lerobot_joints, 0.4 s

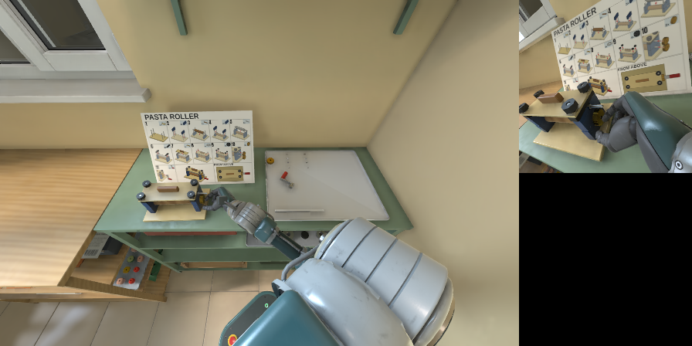R joints -14 17 -10 121 3 -40 81, 495 -105 44, 53 66 -54, 78 -63 0, 10, tips 15 29 124, 15 64 125, 6 44 74, -10 40 66, -22 39 59. Torso joints 722. Base. Head -39 50. Camera 111 -51 619, 50 -40 -77, -63 -78 0
{"j1.pos": -13.8, "j2.pos": 16.6, "j3.pos": -9.7, "j4.pos": 120.8, "j5.pos": 2.9, "j6.pos": -39.7, "j7.pos": 80.8, "grip.pos": 10, "thumb_x.pos": 15.1, "thumb_y.pos": 29.1, "thumb_z.pos": 124.2, "index_x.pos": 15.4, "index_y.pos": 63.8, "index_z.pos": 125.3, "middle_x.pos": 5.8, "middle_y.pos": 43.9, "middle_z.pos": 74.5, "ring_x.pos": -9.6, "ring_y.pos": 40.2, "ring_z.pos": 66.4, "little_x.pos": -21.7, "little_y.pos": 38.9, "little_z.pos": 59.0, "t1.pos": 722.2, "forward.pos": 0.0, "left.pos": 0.0, "turn_left.pos": 0.0, "pan.pos": -39.0, "tilt.pos": 50.1}

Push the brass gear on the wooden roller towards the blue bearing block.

{"j1.pos": -12.2, "j2.pos": 14.2, "j3.pos": -11.0, "j4.pos": 118.1, "j5.pos": 1.1, "j6.pos": -38.9, "j7.pos": 80.3, "grip.pos": 10, "thumb_x.pos": 15.2, "thumb_y.pos": 29.1, "thumb_z.pos": 124.2, "index_x.pos": 14.7, "index_y.pos": 64.3, "index_z.pos": 125.4, "middle_x.pos": 5.7, "middle_y.pos": 43.7, "middle_z.pos": 74.4, "ring_x.pos": -9.7, "ring_y.pos": 40.1, "ring_z.pos": 65.7, "little_x.pos": -21.4, "little_y.pos": 38.9, "little_z.pos": 58.9, "t1.pos": 722.2, "forward.pos": -0.1, "left.pos": -0.2, "turn_left.pos": -0.2, "pan.pos": -38.9, "tilt.pos": 50.1}
